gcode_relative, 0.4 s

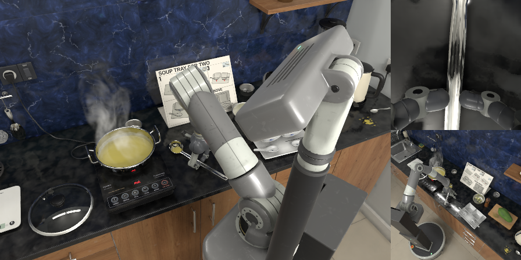R 504 -241 11, 0 0 -100, 9 -100 0, 11, tips 0 -20 158, 30 110 169, 0 14 160, -30 108 169. Base. Camera -147 517 1086, 50 -56 -66, -75 -66 -1

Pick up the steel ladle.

G91 G1 X-0.1 Y-0.2 Z6.5 A0.0 B0.0 C0.0 S0.0
M100 (thumb) 0.0 1.0 -0.9
M100 (index) 0.0 6.7 -4.5
M100 (ring) 0.0 11.3 -7.2
